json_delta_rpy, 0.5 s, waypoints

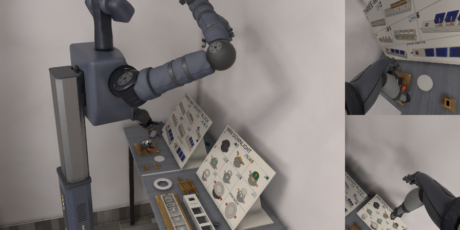R 475 -145 695, 15 1 -99, 99 6 15, 96, tips 15 -12 123, 21 106 124, 4 106 125, -13 107 122, -28 104 102. L 372 162 86, 1 0 -100, -87 -49 -1, 39, tips 15 -9 117, 15 -83 116, 6 -43 74, -10 -40 66, -22 -39 60. Base. Camera -387 -1243 1006, 47 77 -43, 86 -51 4

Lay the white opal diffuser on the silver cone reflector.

{"right": {"position": {"x": -0.2, "y": 0.1, "z": 0.2}, "thumb": {"thumb_x": 0.0, "thumb_y": 0.1, "thumb_z": 0.0}}, "left": {"position": {"x": 8.2, "y": -42.0, "z": -24.9}, "rotation": {"roll": -0.1, "pitch": 0.4, "yaw": 1.9}, "grip": 0.32, "thumb": {"thumb_x": 0.6, "thumb_y": -4.6, "thumb_z": -3.6}, "index": {"index_x": 0.5, "index_y": 3.6, "index_z": -1.4}, "middle": {"middle_x": 0.0, "middle_y": 0.0, "middle_z": -1.1}, "ring": {"ring_x": 0.0, "ring_y": -1.0, "ring_z": -1.2}, "little": {"little_x": 1.0, "little_y": 0.0, "little_z": -0.5}}}
